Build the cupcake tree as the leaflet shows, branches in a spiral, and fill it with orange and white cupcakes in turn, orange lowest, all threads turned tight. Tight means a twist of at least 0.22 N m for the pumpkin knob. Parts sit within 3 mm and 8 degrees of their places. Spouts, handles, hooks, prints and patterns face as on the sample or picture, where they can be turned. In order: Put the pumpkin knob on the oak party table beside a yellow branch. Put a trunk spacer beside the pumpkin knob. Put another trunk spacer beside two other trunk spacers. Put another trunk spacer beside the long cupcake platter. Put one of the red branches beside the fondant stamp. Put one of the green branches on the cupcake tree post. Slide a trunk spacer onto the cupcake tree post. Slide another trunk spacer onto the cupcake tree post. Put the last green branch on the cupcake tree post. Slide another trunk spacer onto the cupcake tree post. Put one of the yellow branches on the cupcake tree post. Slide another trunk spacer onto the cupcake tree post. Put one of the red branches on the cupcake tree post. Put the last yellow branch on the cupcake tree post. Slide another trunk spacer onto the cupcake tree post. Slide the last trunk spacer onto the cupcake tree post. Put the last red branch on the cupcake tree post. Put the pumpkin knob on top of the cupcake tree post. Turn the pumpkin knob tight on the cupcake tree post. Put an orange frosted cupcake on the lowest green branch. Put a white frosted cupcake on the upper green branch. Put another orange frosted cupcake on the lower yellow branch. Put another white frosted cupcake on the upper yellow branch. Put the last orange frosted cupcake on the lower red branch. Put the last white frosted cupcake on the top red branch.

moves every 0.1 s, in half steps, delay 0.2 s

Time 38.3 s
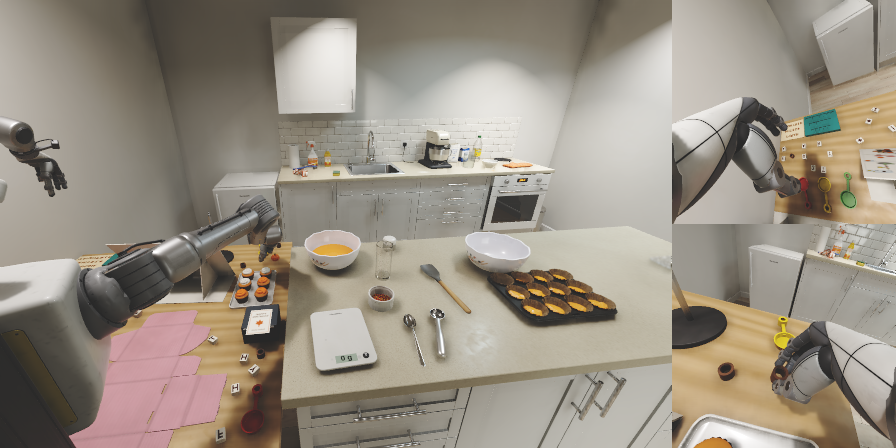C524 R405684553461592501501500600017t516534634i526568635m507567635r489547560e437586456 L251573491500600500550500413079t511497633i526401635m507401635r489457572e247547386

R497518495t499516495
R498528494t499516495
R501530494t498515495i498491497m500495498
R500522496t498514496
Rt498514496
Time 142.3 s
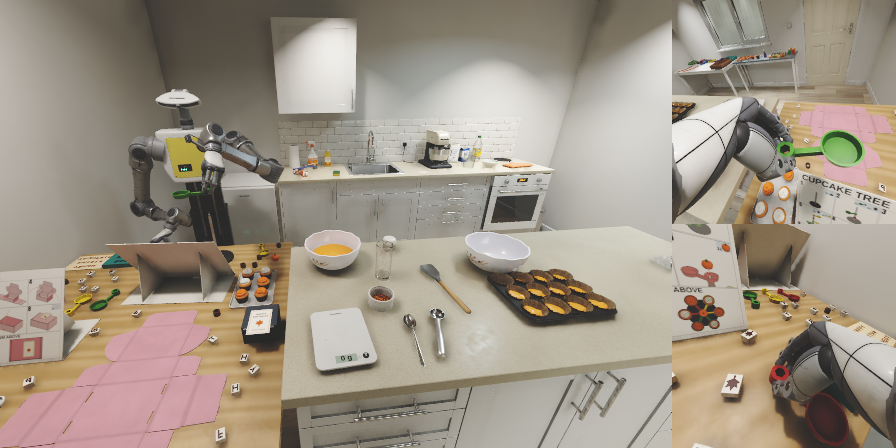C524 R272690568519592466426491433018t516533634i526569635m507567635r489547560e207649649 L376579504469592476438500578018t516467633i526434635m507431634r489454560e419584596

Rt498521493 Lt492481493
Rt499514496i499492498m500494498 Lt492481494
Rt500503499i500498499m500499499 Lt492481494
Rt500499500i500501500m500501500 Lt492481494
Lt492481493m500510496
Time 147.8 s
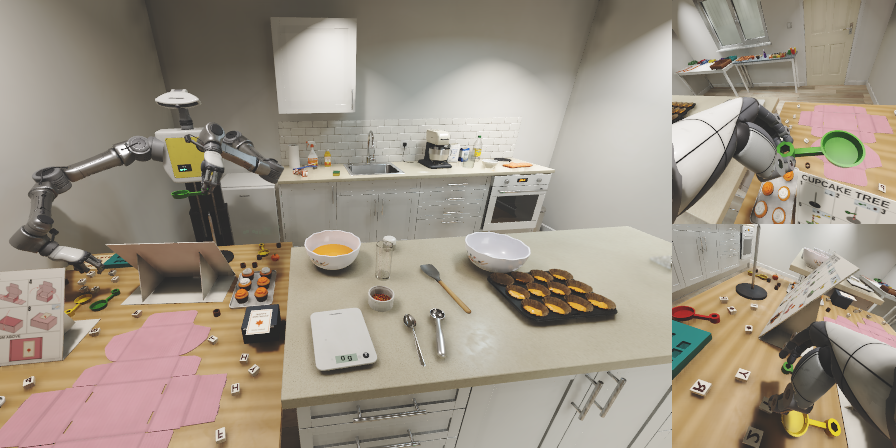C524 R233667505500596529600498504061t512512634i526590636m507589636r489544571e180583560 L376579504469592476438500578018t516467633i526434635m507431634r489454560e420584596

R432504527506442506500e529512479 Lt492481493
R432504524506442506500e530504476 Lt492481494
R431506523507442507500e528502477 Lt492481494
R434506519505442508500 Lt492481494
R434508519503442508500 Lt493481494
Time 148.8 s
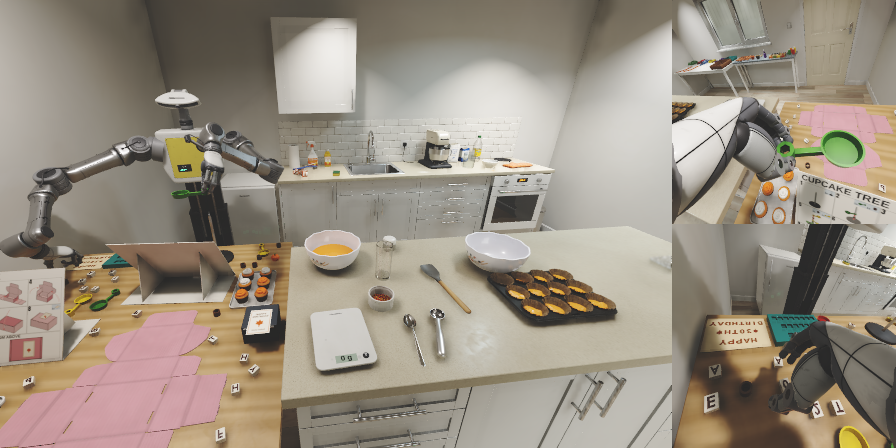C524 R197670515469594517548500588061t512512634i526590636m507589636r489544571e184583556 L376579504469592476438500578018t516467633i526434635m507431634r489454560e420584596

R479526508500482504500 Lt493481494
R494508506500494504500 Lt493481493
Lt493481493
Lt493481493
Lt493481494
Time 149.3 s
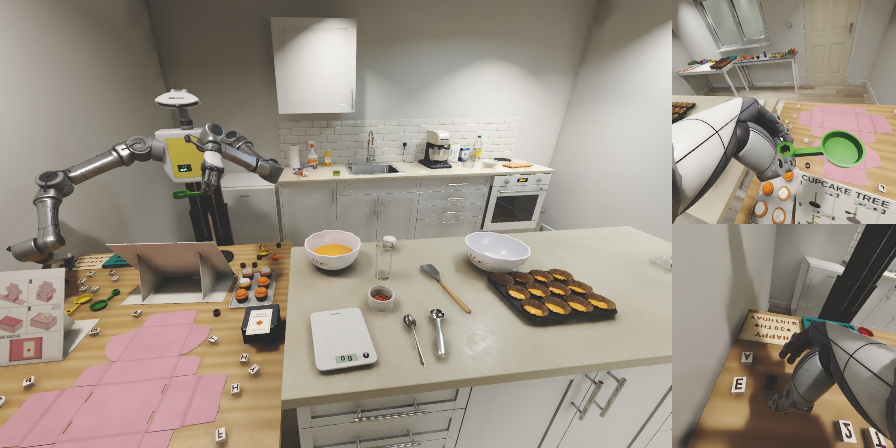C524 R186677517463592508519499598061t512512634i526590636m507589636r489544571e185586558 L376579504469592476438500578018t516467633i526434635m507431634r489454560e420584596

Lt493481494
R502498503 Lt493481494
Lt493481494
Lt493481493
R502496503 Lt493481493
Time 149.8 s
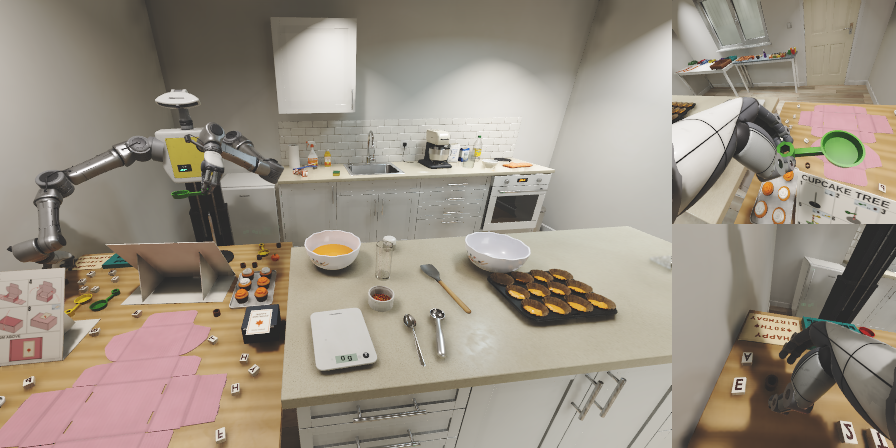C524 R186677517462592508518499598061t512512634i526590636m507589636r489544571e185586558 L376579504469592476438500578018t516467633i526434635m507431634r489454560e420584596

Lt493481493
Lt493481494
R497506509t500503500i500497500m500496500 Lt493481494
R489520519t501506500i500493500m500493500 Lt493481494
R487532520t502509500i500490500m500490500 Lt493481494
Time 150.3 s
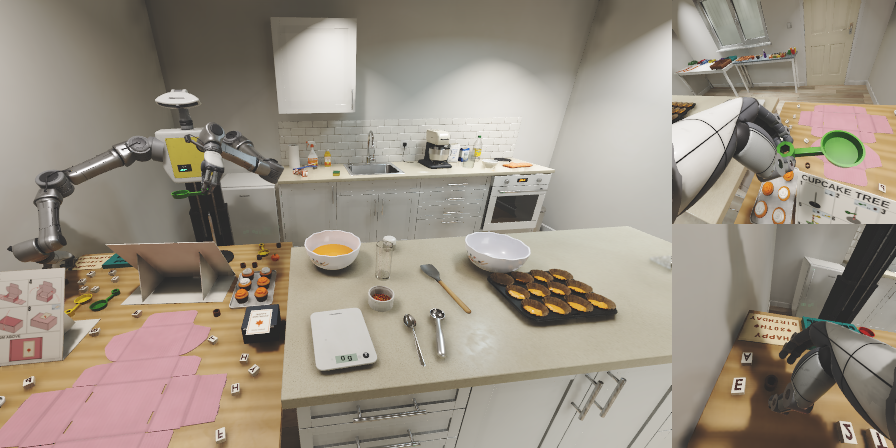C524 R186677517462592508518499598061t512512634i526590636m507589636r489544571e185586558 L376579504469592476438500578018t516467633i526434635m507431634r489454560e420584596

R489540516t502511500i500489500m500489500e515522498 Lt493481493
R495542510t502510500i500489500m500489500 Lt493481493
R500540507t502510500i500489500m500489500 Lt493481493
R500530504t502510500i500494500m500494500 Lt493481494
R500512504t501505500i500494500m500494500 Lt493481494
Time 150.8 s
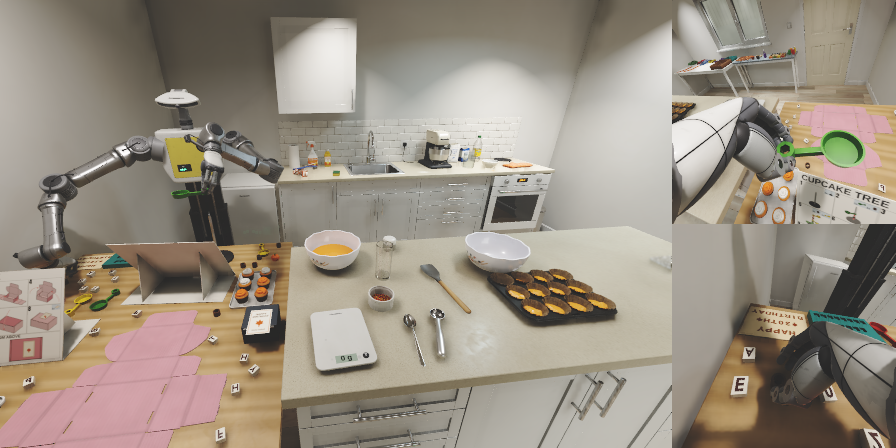C524 R184687521462592508518499598036t514524634i526576636m507576636r489544571e186591558 L376579504469592476438500578018t516467633i526434635m507431634r489454560e420584596

Rt501503500i500496500 Lt493481494
Rt500500499i500498500m500499500 Lt493481494
Rt501508497i499496498m500497498r500500499 Lt493481493
R505478504t501515496i499494498m500495497r500500497 Lt493481493
R513442506t501514496m500494497 Lt493481493
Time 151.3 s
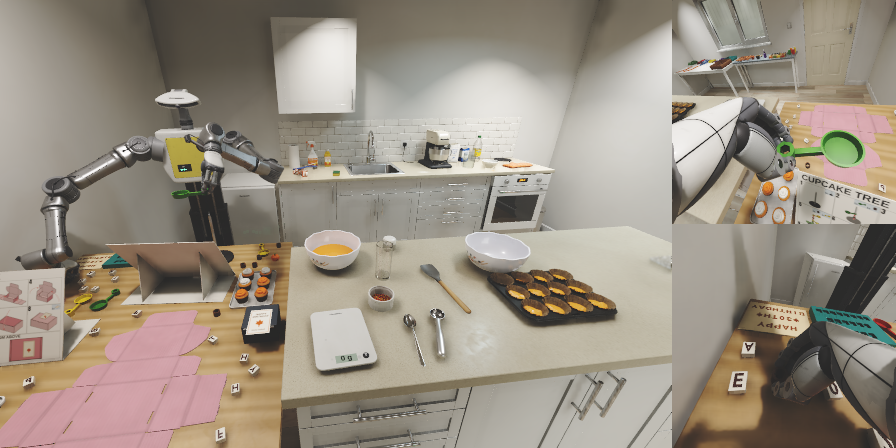C524 R184691521462592508518499598021t515531634i526568636m507567636r489544571e188594558 L376579504469592476438500578018t516467633i526434635m507431634r489454560e420584596

R528412510499502498500t501514497i499493498r500500497 Lt493481494
R548398519500506500500t501515496i498491497m500493497r500500497 Lt493481494
R568398525500508500500t501517495i498490497m500492497r500500497 Lt493481494
R579408528500508500500t501518494r500500497e490450495 Lt493481494
R589416531502508499500t501518494m499492497r500501497 Lt493481494
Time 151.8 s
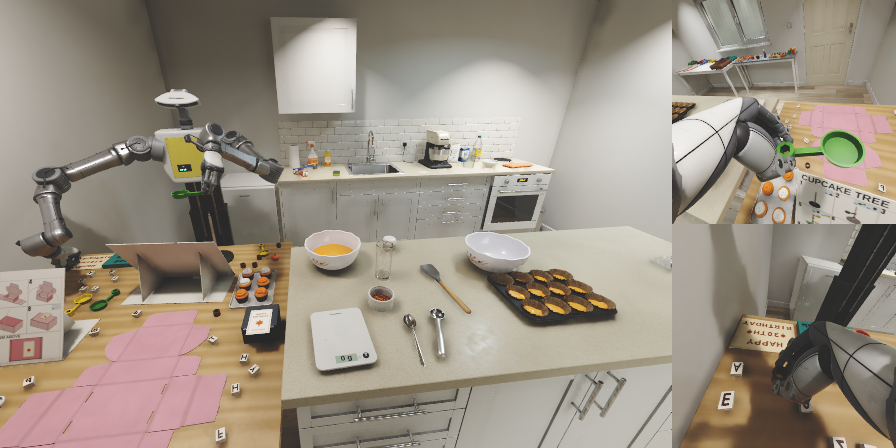C524 R190675523462592507520500598018t516534634i526568635m507567635r489544567e180583560 L376579504469592476438500578018t516467633i526434635m507431634r489454560e420584596

R594424532502508499500t501518494r500501497 Lt493481493
R600428533503508501500t501517495r500501497 Lt493481493
R602434537503510501500t501517495 Lt493481493
R605438537502512499500t501517495r500501498 Lt493481494
R607442538502510499500t501517495e533488470 Lt493481494i498508497
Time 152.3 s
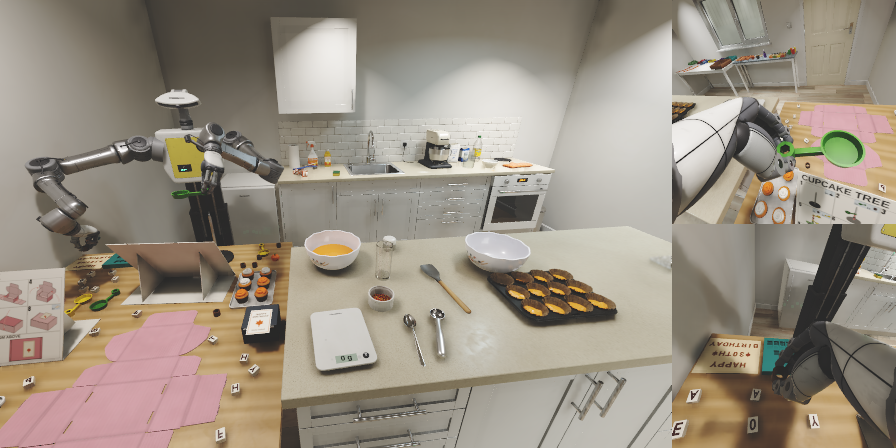C524 R217651531462592510527501596017t516534634i525568635m506567635r489545562e178572559 L376579504469592476438500578018t516467633i526434635m507431634r489454560e420584596

R609446537502510499500t501517495r500502499 Lt493481494
R610448539502512499500t501517494 Lt493481494
R613450539503512498500t501517494 Lt493481494
R613454539502510499500t501517494 Lt493481494
R613456539502510499500t501517495 Lt493481494
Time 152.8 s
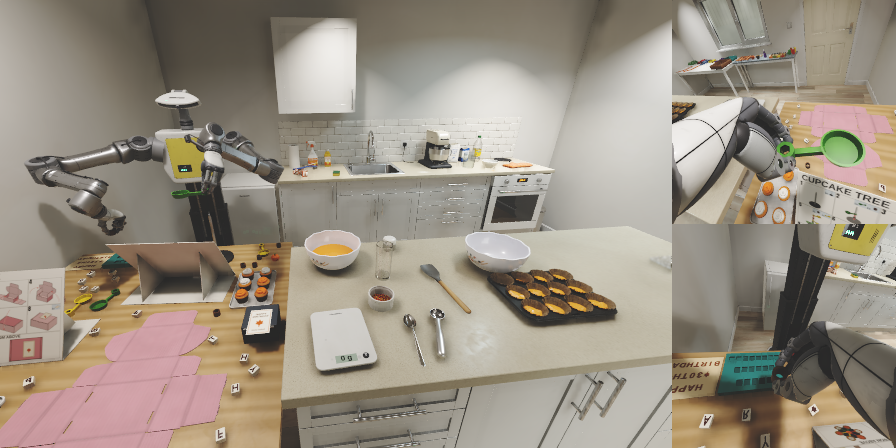C524 R246636540463592514536501593017t516534634i525568635m506567635r489547560e186569552 L376579504469592476438500578018t516467633i526434634m507431634r489454560e419584596

R614460541501512497500t500517495 Lt493481493
R616462540501512497500t500517495e573502463 Lt493481493i499507498
R614462541502510499500t500517495 Lt493481493
R614464541502510499500t500517495 Lt493481494
R617468542501510497500t500517494 Lt493481494
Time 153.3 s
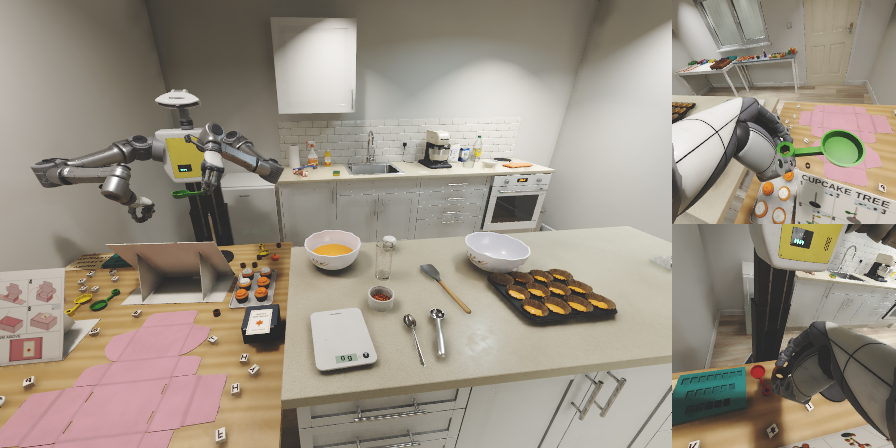C524 R277625550465592517544500590017t516534634i525568635m506567635r489547560e202570542 L376579504469592476438500578018t516467633i526434635m507431634r489454560e419584596

R619470540501510497500t500517494 Lt493481494
R617474542499510498500t500517494e599500477 Lt493481494
R618476543499508498500t500517495e604496481 Lt493481494
R618478543501508497500t500517495e604502488 Lt493481494
R618484543501508497500t500517495e608504495 Lt493481494
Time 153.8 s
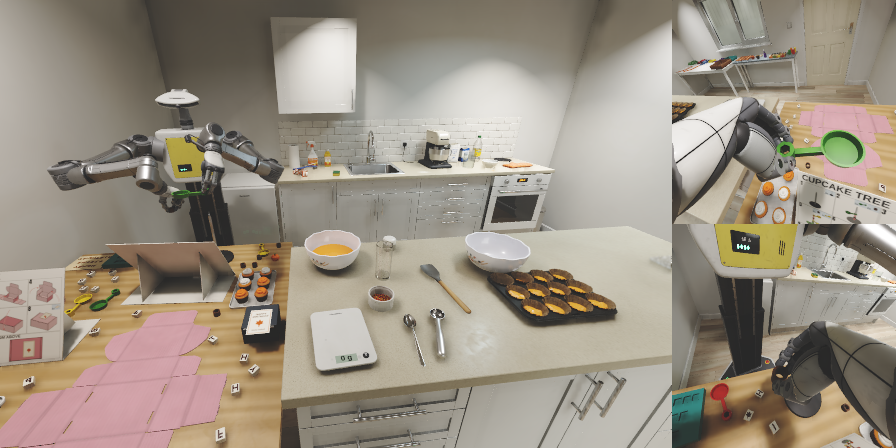C524 R308618560466592520552501586017t516534633i525568635m506567635r489547560e226570534 L376579504469592476438500578018t516467633i526434635m507431634r489454560e420584596

R618492543499508498500t500517494e613502502 Lt493481493
R606506539499508498500t500517494m500493497 Lt493481493
R583522530501506497500t500517494 Lt493481493
R549524521t499517495 Lt493481494
R518512510t499517495 Lt493481494
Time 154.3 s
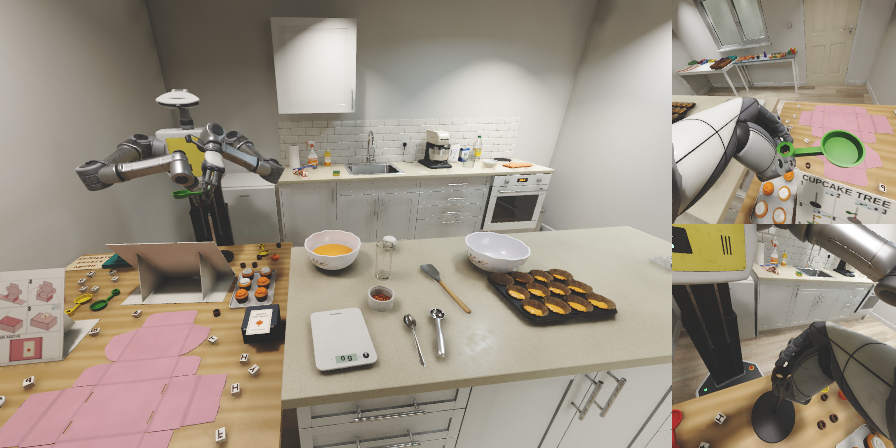C524 R339616570467592522557501582017t516534633i525568635m506567635r489547560e254571532 L377579504469592476438500578018t516467633i526434635m507431634r489454560e420584596

Rt499514496i499491497m500494498 Lt493481494
Rt498511497i499493498m500496499 Lt493481494
Rt498511497 Lt493481494
Rt498512497 Lt493481493
Rt499512497m500495498 Lt493481493
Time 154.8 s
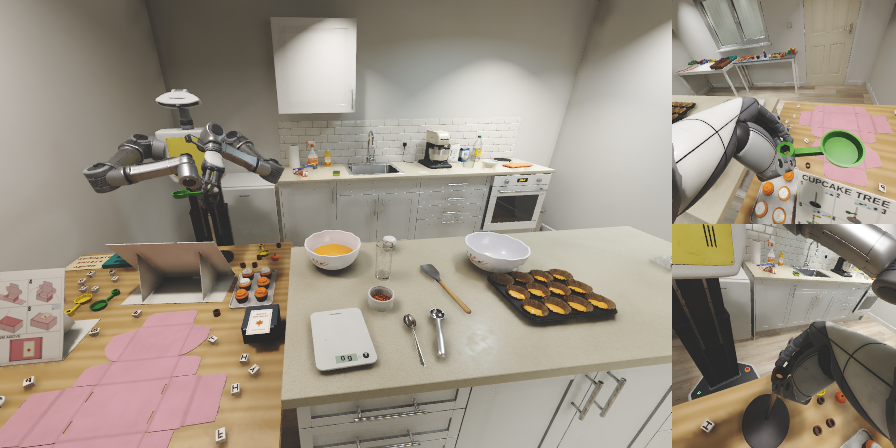C524 R343619571468592523558500582018t516533634i526568635m507567635r489547560e260573533 L376579504469592476438500578018t516467633i526434635m507431634r489454560e420584596

R498500501t498512497 Lt493481493
Rt498512496 Lt493481494
Rt498512496 Lt493481494
Rt498512496 Lt493481494
Rt498512497 Lt493481494
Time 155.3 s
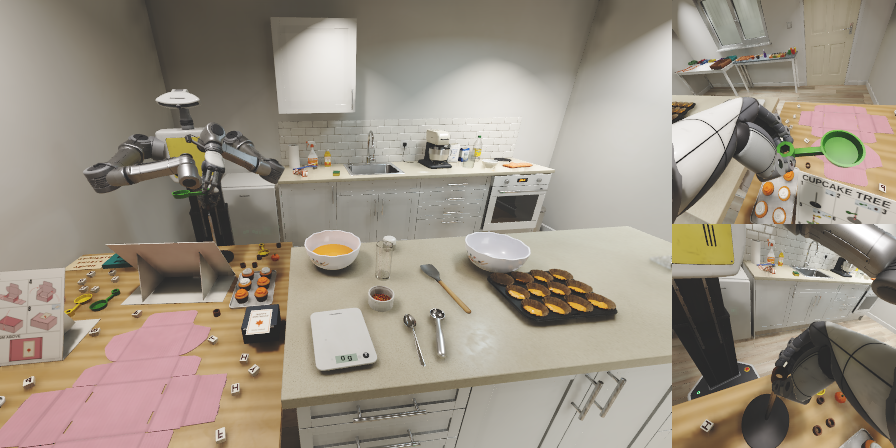C524 R343619571468592523558500582018t516533634i525568635m507567635r489547560e260574533 L377579504469592476438500578018t516467633i526434635m507431634r489454560e420584596

R497500502499500498500t498512497 Lt493481494
R495506503495500492500t498512497 Lt493481494
R495514503491500487500t498512496 Lt493481493
R494522502494500490500t498512496 Lt493481493
R496526500t498512496 Lt493481493
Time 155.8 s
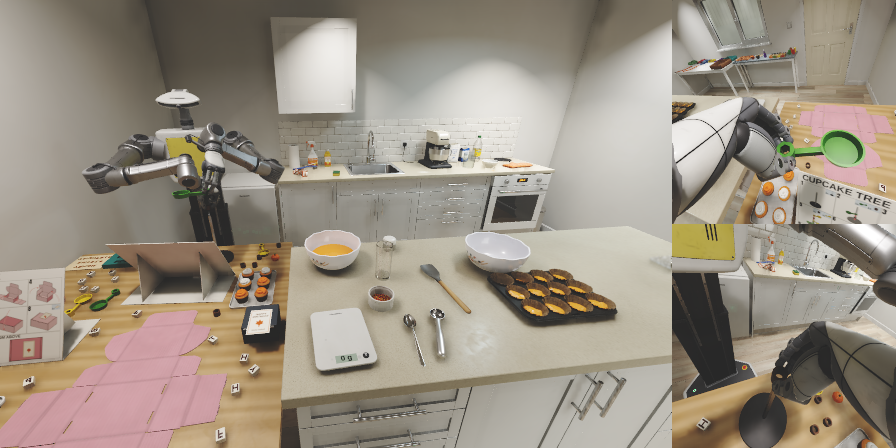C524 R343621571472594520558500582018t516533634i525568635m507567635r489547560e259574533 L377579504469592476438500578018t516467633i526434635m507431634r489454560e420584596

R497526502t498512497 Lt493481494
R499526503t498512497 Lt493481494
R499526503t498512497 Lt493481494
R497528502t498512497e502512503 Lt493481494
R497542502t498512496m500496498e503518505 Lt493481494
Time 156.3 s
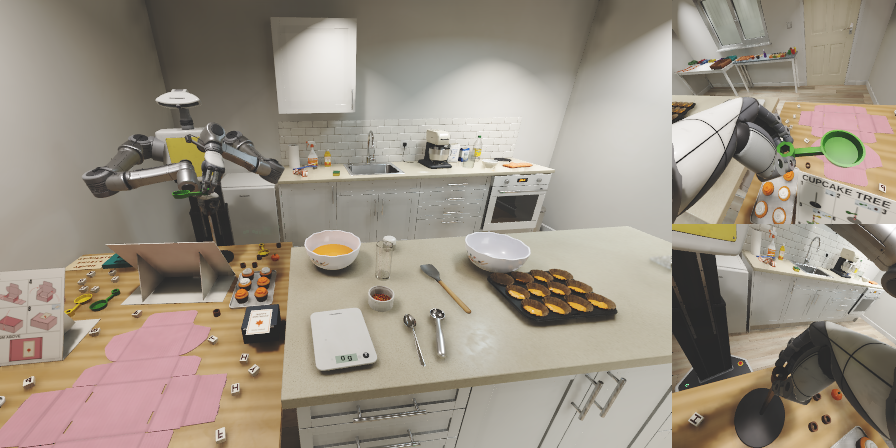C524 R343628571475595519558499582018t516533634i525568635m507567635r489547560e257578534 L377579504469592476438500578018t516467633i526434635m507431634r489454560e420584596

R499558503502502503500t498515495m500496498 Lt493481493
R499574503505500508500t499518494i499493497m500495498 Lt493481493
R499588503508500512500t499519494i499492497 Lt493481493
R499594503t499519494m499494498 Lt493481494
R498598504t499519494 Lt493481494
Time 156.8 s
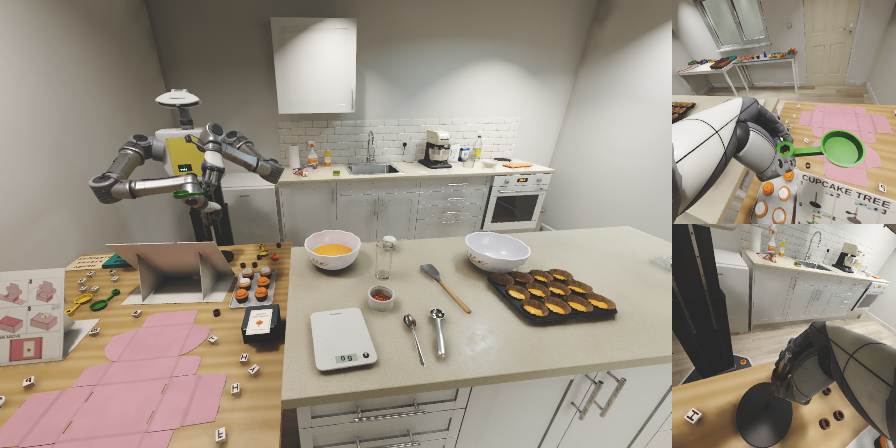C524 R343641570472594521558500582018t516532634i525567635m507566635r489547560e259585536 L376579504469592476438500578018t516467633i526434635m507431634r489454560e420584596

R496598505500500500500t499518494e517548522 Lt493481494
R496598505t499519494 Lt493481494
R498596504t499519494 Lt493481494
R498594504t499519494 Lt493481493
R498580504t499518494 Lt493481493
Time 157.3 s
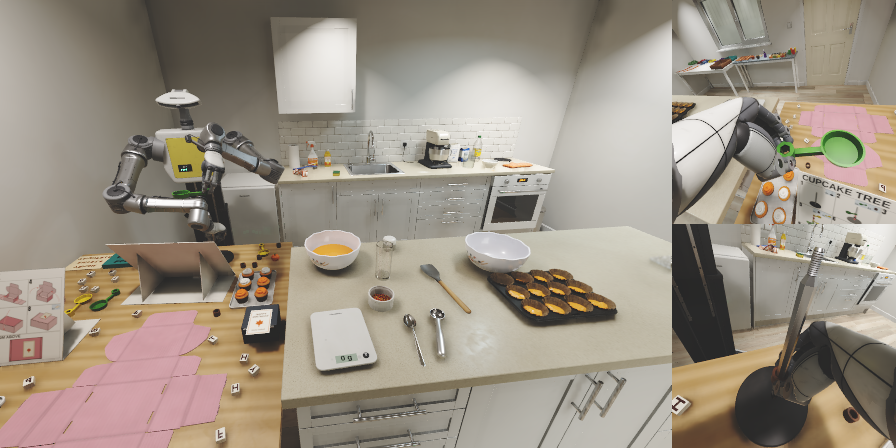C524 R343671571468592524558499581017t516533634i526567635m506566635r489547560e263599542 L376579504469592476438500578018t516467633i526434635m507431634r489454560e420584596

R498560504t499519494 Lt493481493
R498534504t498518494 Lt493481494
Rt498518494 Lt493481494
Rt498518494 Lt493481494
Rt498519494m500495498 Lt493481494
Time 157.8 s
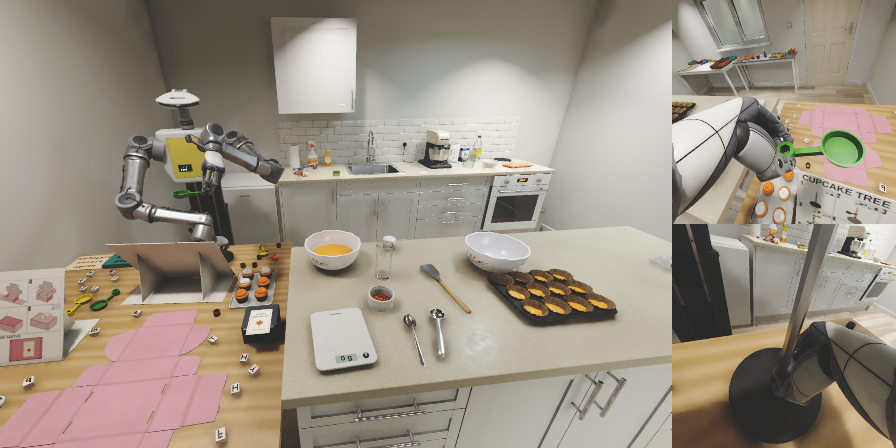C524 R343687571468592523558499581017t516533634i526567635m506565634r489547560e267609549 L377579504469592476438500578018t516467633i526434635m507431634r489454560e420584596

Rt499514496i499494499m500496499 L494496506t493481494
Rt499505499i500498500m500499500 L483482530500506500500t493481493
Rt500499500i500500499m499500500 L471470554500512500500t493481493
Ri500500499m500501500 L463474569500528500500t493481493
R500494500t500499500i500501500 L461486573500546500500t493481494
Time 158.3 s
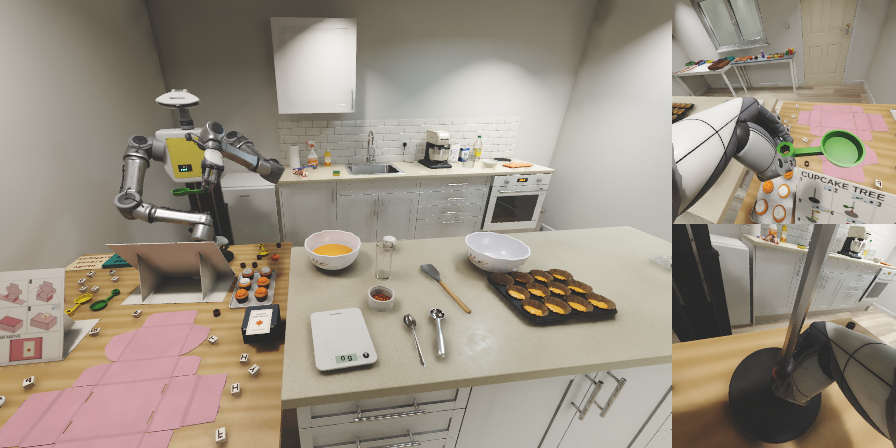C524 R343687571469592523558499581019t516532634i526568635m506566635r489547560e267609549 L374577508469592476440500580018t516467633i526434635m507431634r489454560e420584596

R510472489498504501500i500502500m500502500 L463502569500554500500t493481494
R519448474498510501500t500498500i500504500m500504500e508468483 L464512563501558502500t493481494
R513434461500526500500t499494500i500507500m500509500r500499503e483462473 L468520558503558501500t493481494
R502432456502542499500t498490500i500510501m500512501r500497507e452468469 L470526553502558499500t493481494
R488438451502550499500t498489500i500512501m500513501r500497507 L467528549500558500500t493481493
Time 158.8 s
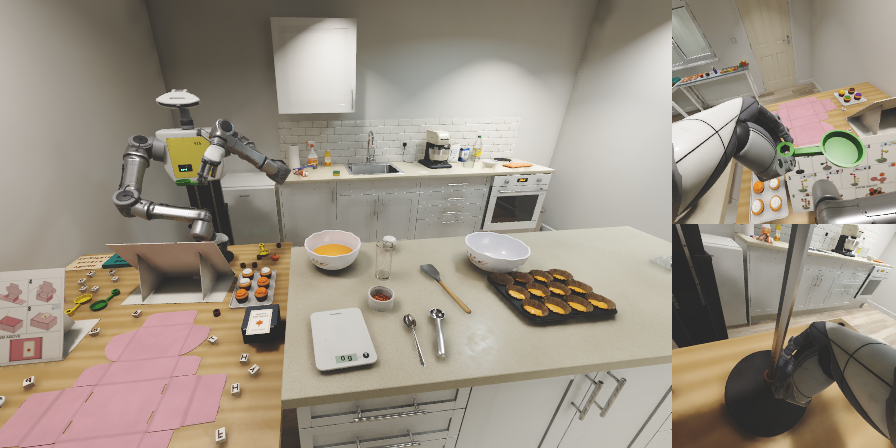C524 R346679567470592524563500578024t515530634i526571635m506569635r489547560e267606547 L365577527462592492480500598018t516467633i526434635m507431634r489454560e426587604

R476446451500552500500t498488500i500512500m501512500r500498507 L468530547501558502500t493481493
R469456456500552500500t498490500i500510500m501510500 L471534544501558502500t493481493
R466462458502552499500t499494500r500500503 L473534543501558502500t493481494
R462466455500552500500r500500502 L474536541501558502500t493481494
R458472456500552500500e412476497 L474538541500558500500t493481494
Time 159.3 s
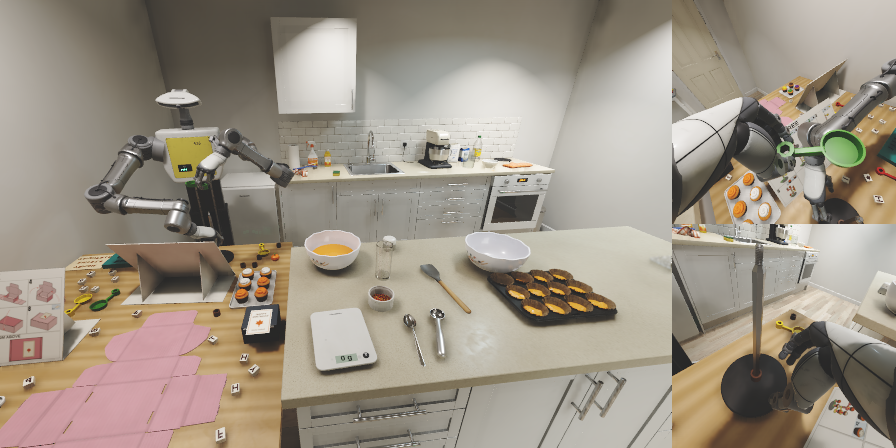C524 R342664554484592536592500540058t512513634i526588635m507588635r489544570e247598540 L358586540464592513534500594018t516467633i526434635m507431634r489454560e429594612

R455474455500552500500m500501500 L474538541500558500500t494481494
R454476454500552500500 L475540539500558500500t494481494
R452480450499550498500 L473542539503558501500t494481493
R450484449499550498500 L474544541503558501500t494481493
R455488453502540499500 L474544541500556500500t494481493e471522481
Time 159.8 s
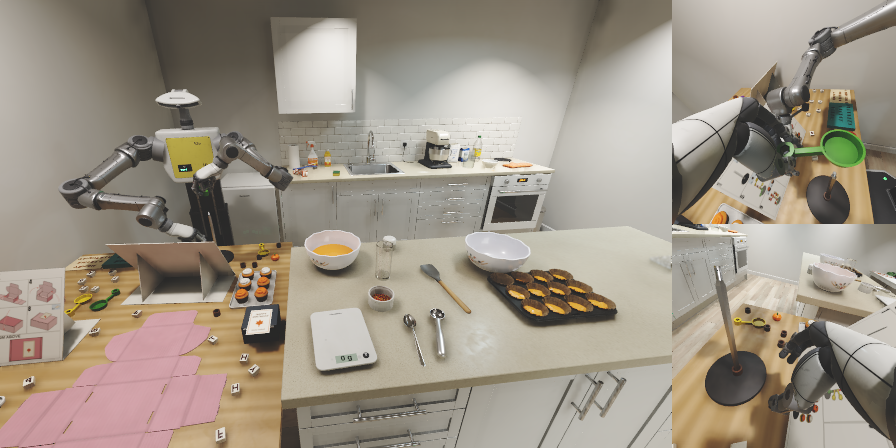C524 R332658543501592539600501496061t512512634i526590636m507590635r489544571e222592540 L353595551474592528575501567018t516467633i526434635m507431634r489454560e427598612

R466492458500530500500 L471548544500556500500t494481494e468526480
R482496476500516500500 L471552547500556500500t494481494e475516483
L472554549500554500500t494481494i498508497e489498486
L475550547500544500500t494481494e491500489
L482540538502532499500t494481494e493500493
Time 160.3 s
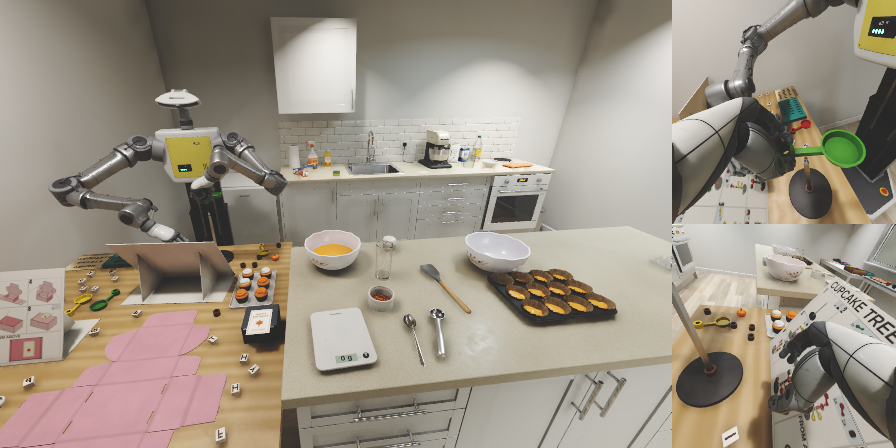C524 R322655530515592536593500463061t512512634i526590636m507590635r489544571e208591545 L345611564495592538599500513018t516467633i526434635m507431634r489454560e421604608

L488520522500518500500t494481494i498507498e498496494
L495504508t494481494
Lt494481494
R501498502 L501498502t494481493
Lt494481493
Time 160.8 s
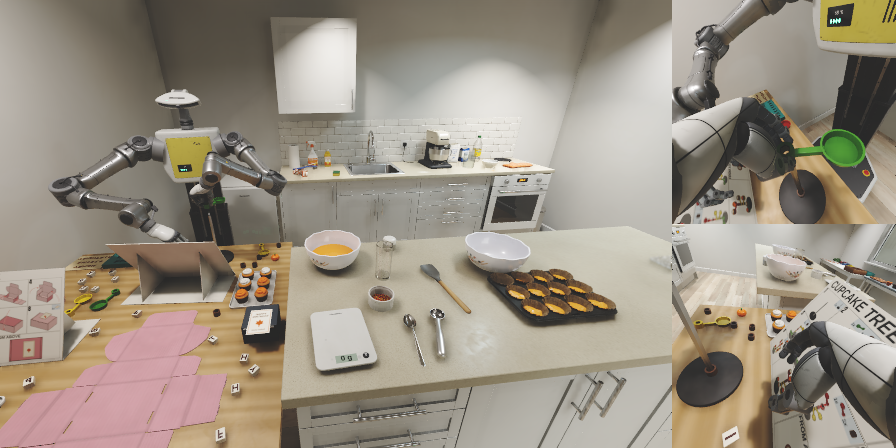C524 R322655531515592537593500464061t512512634i526590636m507590635r489544571e208591545 L342618570503592539600500492018t516467633i526434635m507431634r489454560e420603607

Lt494481493
L500504504501502502500t494481494
L503516508501506502500t494481494
L501524509501506502500t494481494
L500528504t494481494
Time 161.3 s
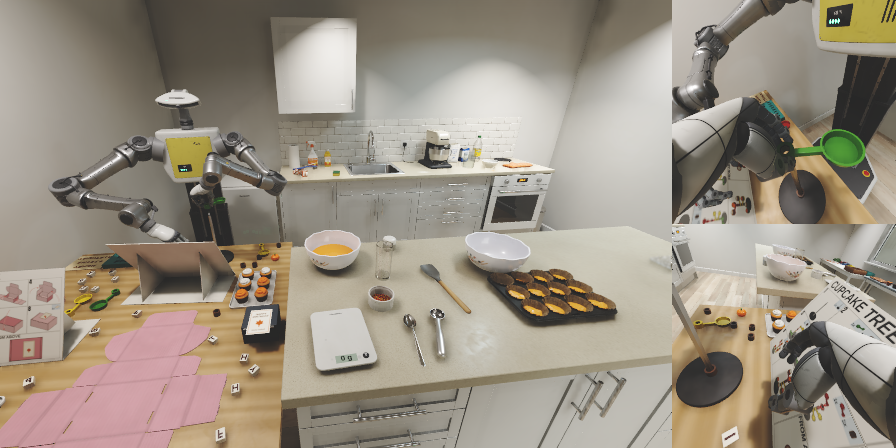C524 R323655530514592536593500464061t512512634i526590636m507590635r489544571e208591545 L342619571502592539600501491018t516467633i526434635m507431634r489454560e420603607

L499528503t494481494
L499528503t494481494
L499528503t494481493
L501528502t494481493
L501540502t494481493
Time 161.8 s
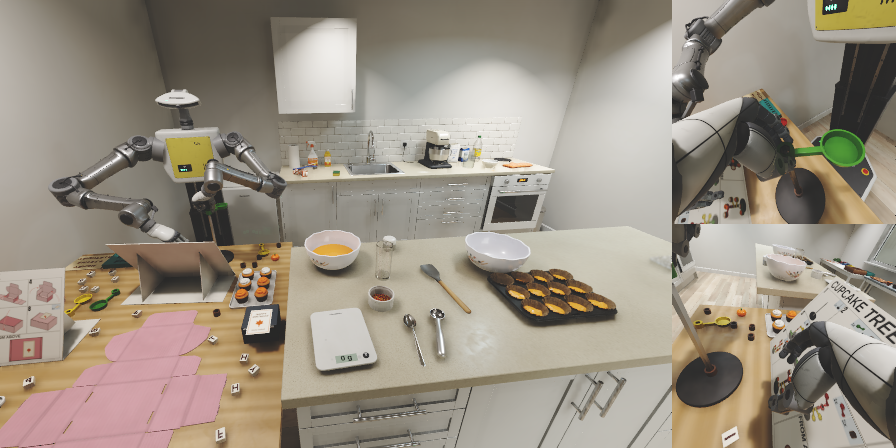C524 R323655530514592536593500464061t512512634i526590635m507590635r489544571e208591545 L343626571503592540599502489018t516467633i526434635m507431634r489454560e419607609

L500560504t493482494
L500578504t493482494
L500594504t493482494
L500602504t493482494
L500604504t493482494
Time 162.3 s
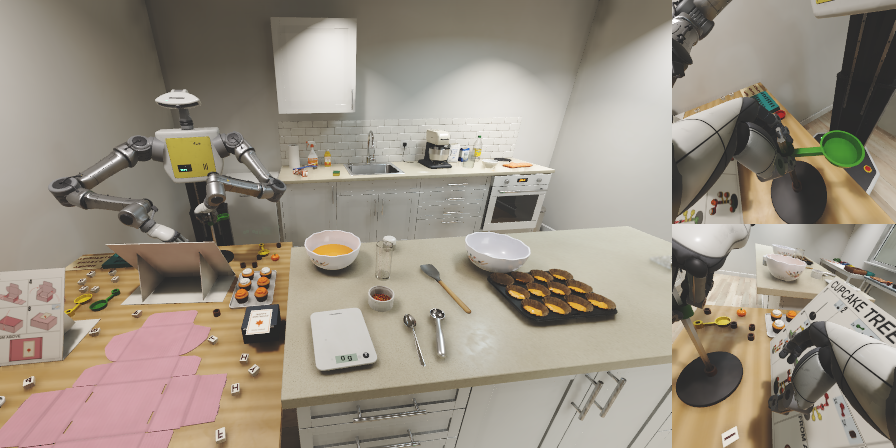C524 R323655530514592537593500464061t512512634i526590635m507590635r489544571e208591545 L343643571503592540599502489018t516467633i526434635m507431634r489454560e417614613

L500604504t493482494
L500606504t493482494
L500596504t493482494
L500580504t493482494
L500554504t493481494
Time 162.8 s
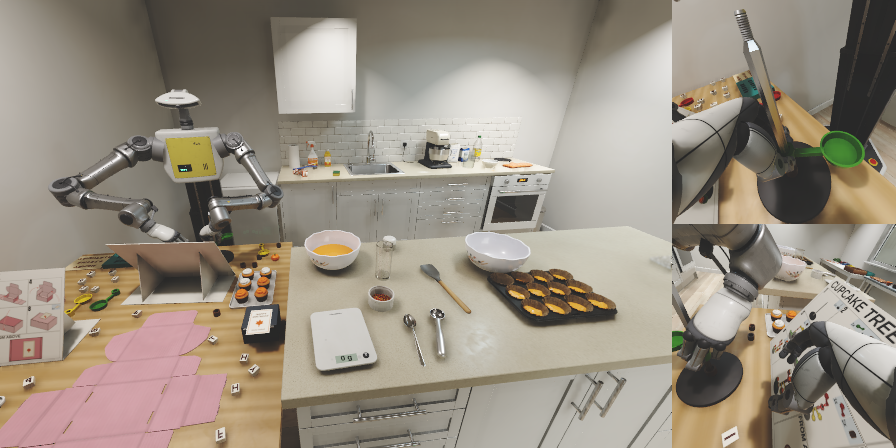C524 R322655530514592536593500464061t512512634i526590636m507590635r489544571e208591545 L342672571502592540599502489018t516467633i526434635m507431634r489454560e411624619

L500522504t493482494
Lt493482494
Lt493481494
Lt493481494
L502498503500502500500t493482494
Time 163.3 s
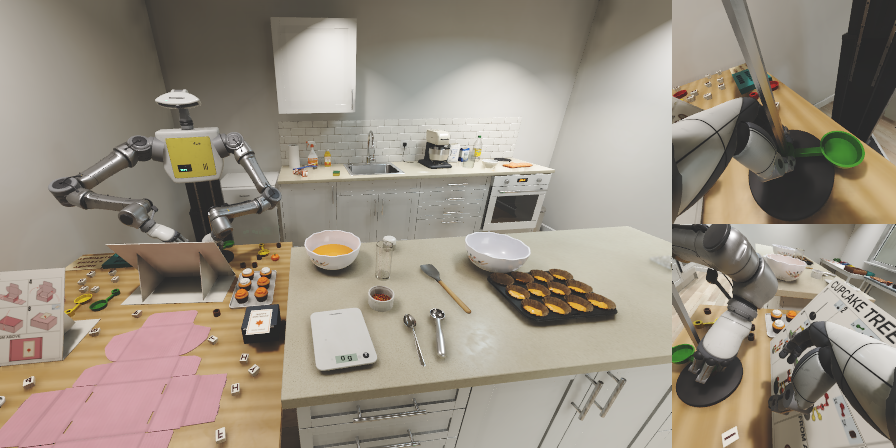C524 R322655530514592537593500464061t512512634i526590635m507590635r489544571e208591545 L342682571503592539599502489018t516467633i526434635m507431634r489454560e408628621

L502498503500506500500t493482494
L500498504500506500500t493482494
Lt493482494
Lt493482494
Lt493482494
Lt493482494
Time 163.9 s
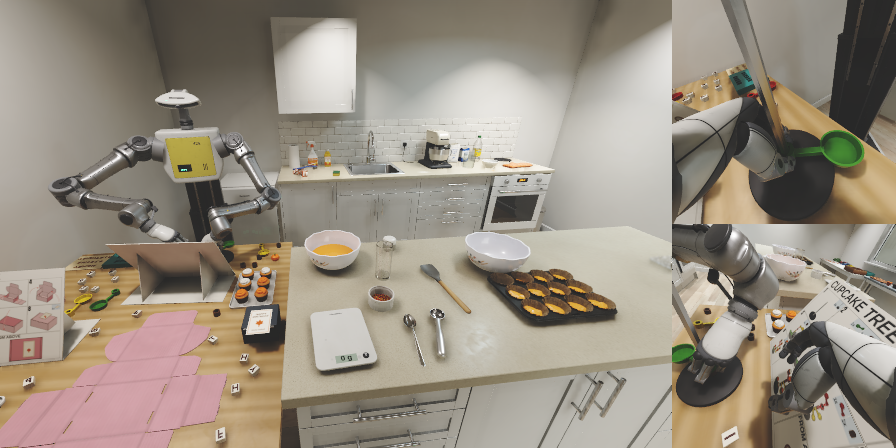C524 R322655530515592537593500464061t512512634i526590636m507590635r489544571e208591545 L342682571504592539599502486018t516467633i526434635m507431634r489454560e408628620

Re506488494 Lt493482494
Re509464485 Lt493482494
Re512448478 Lt493482494
Re516448478 Lt493482494
Re514452481 Lt493482494
Lt493482494
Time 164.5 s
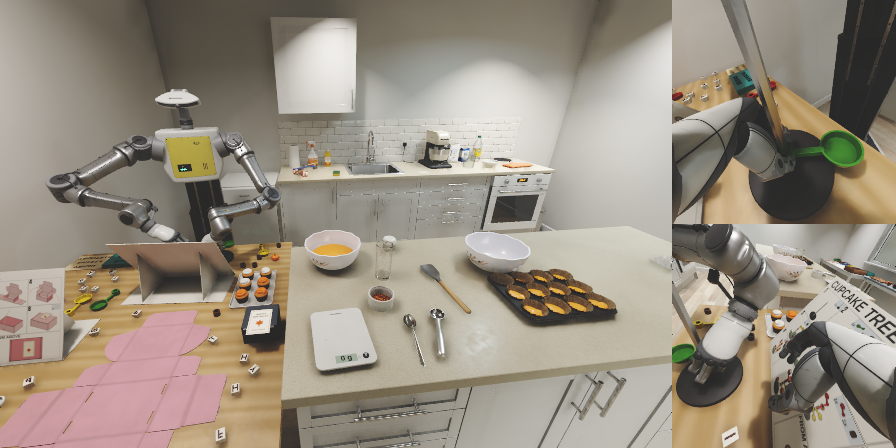C524 R323655530515592537593500464061t512512634i526590635m507590635r489544571e209585542 L342682571504592539599502486018t516467633i526434635m507431634r489454560e408627620

Lt493482494
Lt493482494
Lt493482494
Lt493482494
R492500505498498501500 Lt495488496i499505498m500507497
R460500509496494505500 Lt499497500i500501500m500502500
R429502512494488509500 Lt500501500i500499500m500499500
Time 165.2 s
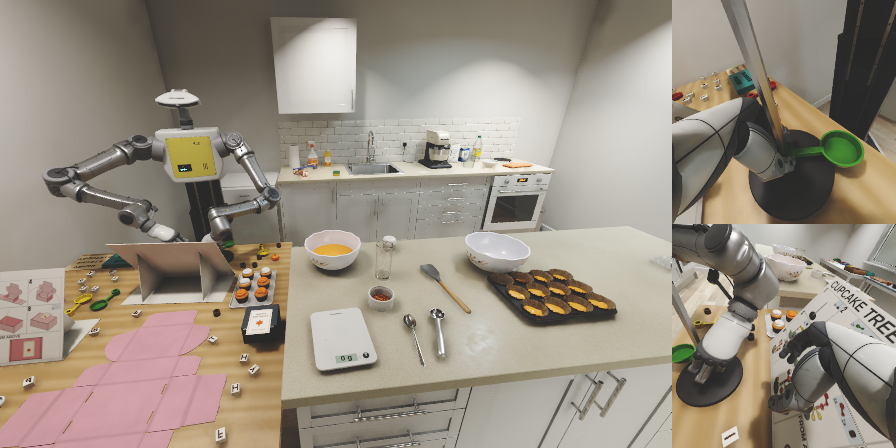C524 R322655530515592537593500464061t512512634i526590636m507590635r489544571e210579540 L342682571504592539599502486018t516467633i526434635m507431634r489454560e408627620

R405504515492482510500
R394504516492478510500 L504490495t500501500i500499500m500499500
R388506515492478510500e449454521 L511466469500496500500i500499500
R389508512492478510500 L527448445500486500500t499503500i500496500m500497500
R388508507494478509500 L560448438499472498500t499507500i499494499m500493500r500502504
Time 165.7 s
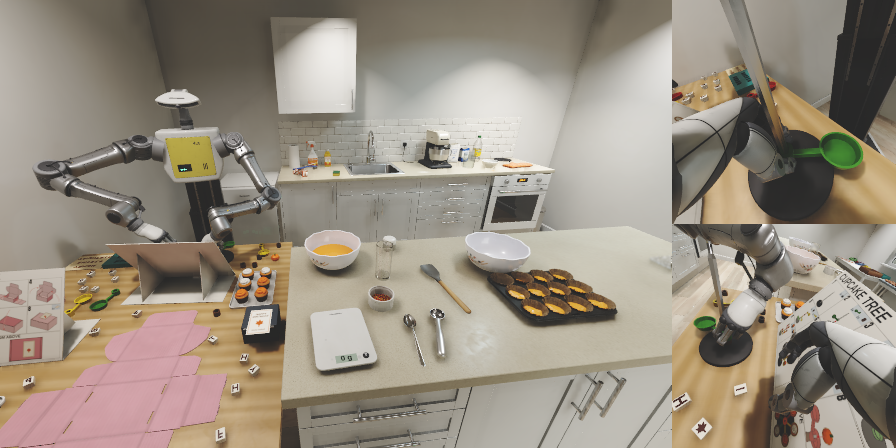C524 R302656533504595532597504476061t512512634i526590636m507590635r489544571e198571544 L343681571504592539599502486022t515469634i526432635m507429635r489454560e408627620

R388510503497478507500 L589460446499460498500t498511500i499489499m500489500r500501506
R388510500499480503500 L606478461500454500500t498513500i500487500m500489500r500501507
R389512493503482501500 L610496472500452500500t498513500i500488500m500489500r500501506
R391514477508486497500 L611514477499454498500r500501505
R398518459513492494500 L606524477499458498500r500501503
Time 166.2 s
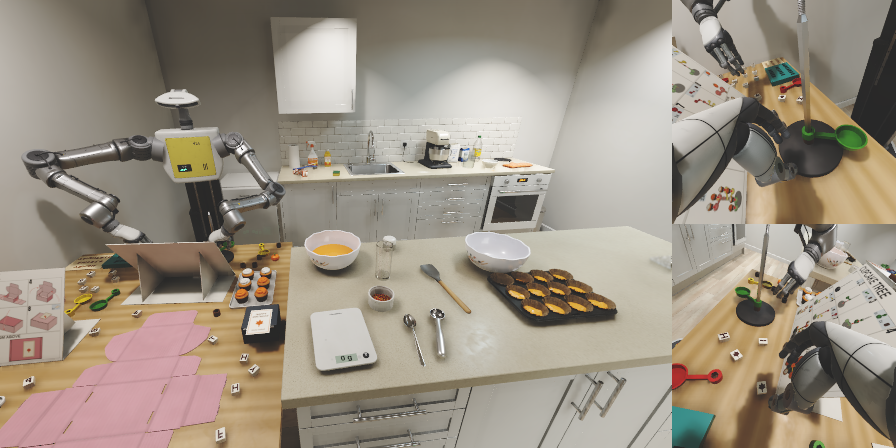C524 R270660534493596526599509495061t512512634i526590635m507590635r489544571e183562554 L360670556493592539599501515044t514479634i526418635m507418635r489455566e416620620

R416522432515504490500 L590530478499466498500
R441524415517518489500e519542488 L565528480499476498500r500500501
R477522408512534492500e531540478 L531518489r500500501
R506520406507542496500e535538477 L509504499499498498500
R523524414502546499500e537536476
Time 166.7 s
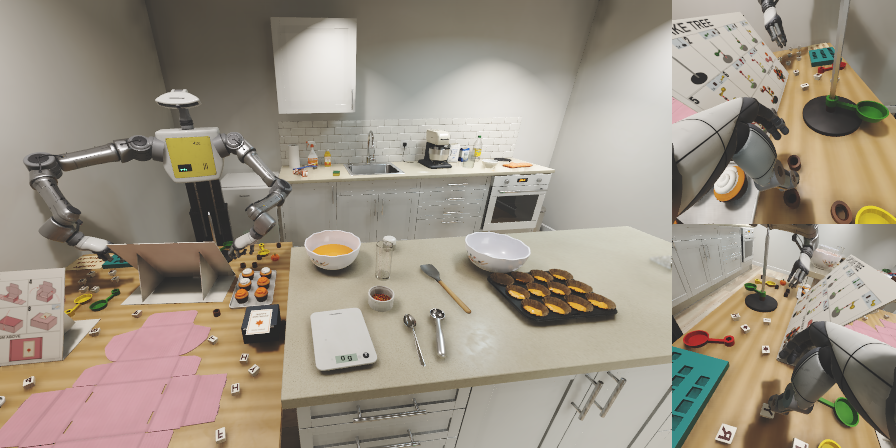C524 R246665521501593536600501495061t512512634i526590636m507590635r489544571e179568558 L385676549480592534587501549060t512488634i526411635m507411635r489456571e422619627

R532532427498544501500e539532475
R528542447497534502500
R520542468497522502500
R510526489
hold
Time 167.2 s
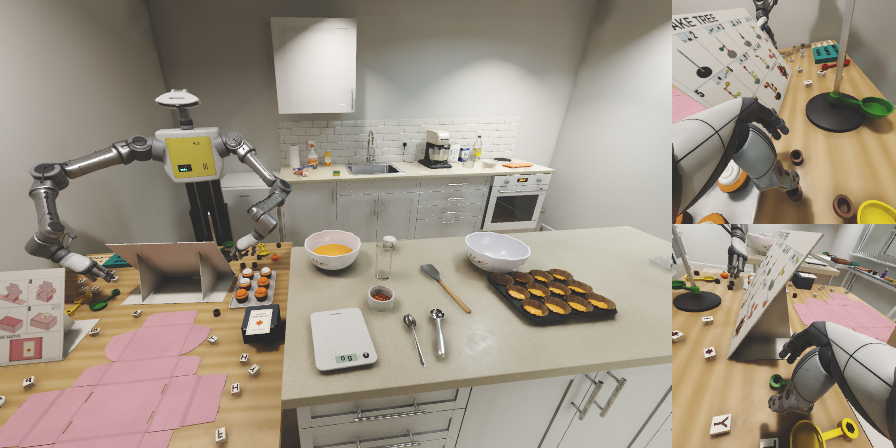C524 R251674499517592536591500458061t512512634i526590635m507590635r489544571e188578552 L386677548481592534587500549061t512488634i526411635m507411635r489456571e422619627

hold
hold
R501498502500500500500
hold
L501500502
